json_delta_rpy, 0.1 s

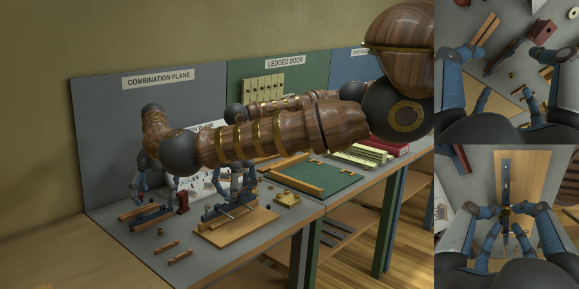R 699 121 110, 0 0 -100, -79 61 0, 42, tips 0 -31 179, 34 -3 180, -1 30 179, -31 0 179. L 834 353 114, 0 0 -100, 13 -99 0, 129, tips 0 75 179, 74 0 179, 0 -74 179, -74 0 179. Base. Camera -266 896 728, 76 -55 -33, -58 -81 1

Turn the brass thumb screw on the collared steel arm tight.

{"right": {"position": {"x": -6.8, "y": -9.2, "z": -0.5}, "grip": 0.22, "index": {"index_x": 0.1, "index_y": 2.1, "index_z": 0.4}}}
